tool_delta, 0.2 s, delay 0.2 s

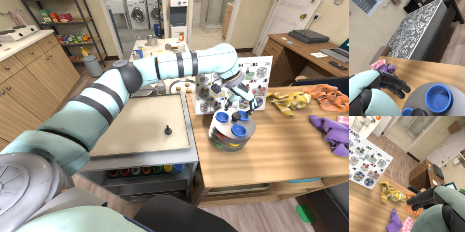R 476 48 126, 0 100 0, 37 0 93, 81, tips 13 -10 103, 18 89 104, 3 89 105. L 227 352 337, 0 100 0, -95 0 32, 64, tips 13 -1 104, 20 -78 105, 5 -78 105. Base. Head 22 45. Camera 577, -2 74 67, 100 3 0

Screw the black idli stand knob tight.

R501499500500500500500 L566547452500501500507t500504500i500497500m500497500 B500500500
